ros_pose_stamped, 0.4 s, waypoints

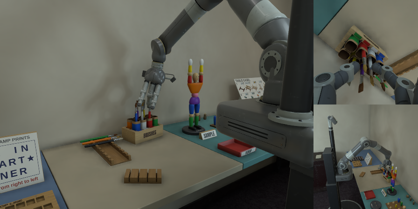R 675 117 190, 10 16 -98, -82 58 1, 25, tips 0 -25 176, 30 122 159, 0 23 178, -30 122 159. Base. Camera -312 593 403, 87 -45 -20, -46 -89 0
pose: {position: {x: 0.6751, y: 0.1171, z: 0.1904}, orientation: {x: -0.457, y: 0.884, z: 0.048, w: 0.082}}
gripper: {position: 0.0246}
thumb: {thumb_x: 0.0000, thumb_y: -0.0250, thumb_z: 0.1759}
index: {index_x: 0.0303, index_y: 0.1224, index_z: 0.1591}
middle: {middle_x: 0.0000, middle_y: 0.0229, middle_z: 0.1782}
ring: {ring_x: -0.0303, ring_y: 0.1224, ring_z: 0.1591}
base: {forward: 0.0000, left: 0.0000, turn_left: 0.000}

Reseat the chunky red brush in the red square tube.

pose: {position: {x: 0.6777, y: 0.1166, z: 0.1630}, orientation: {x: -0.457, y: 0.884, z: 0.048, w: 0.082}}
gripper: {position: 0.0244}
thumb: {thumb_x: 0.0000, thumb_y: -0.0246, thumb_z: 0.1758}
index: {index_x: 0.0303, index_y: 0.1249, index_z: 0.1571}
middle: {middle_x: 0.0000, middle_y: 0.0230, middle_z: 0.1781}
ring: {ring_x: -0.0303, ring_y: 0.1256, ring_z: 0.1559}
